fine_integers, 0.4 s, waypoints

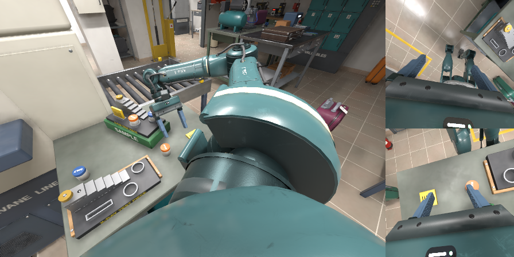R 292 -410 87, -52 28 -81, 46 89 1, 78. L 307 173 296, 0 0 -100, 0 -100 0, 110. Base. Head -65 43. Camera 64 -75 471, 30 -66 -69, -91 -42 0
29216,-41034,8650,-5964,-24523,-2106,7819,30680,17338,29608,-31414,-32,-13,11000,0,0,0,-11398,7574

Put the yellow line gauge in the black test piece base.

25875,-49180,6108,-5155,-23126,-2117,7819,30687,17342,29604,-31406,-32,-12,11000,7,-1,-3,-11392,7573
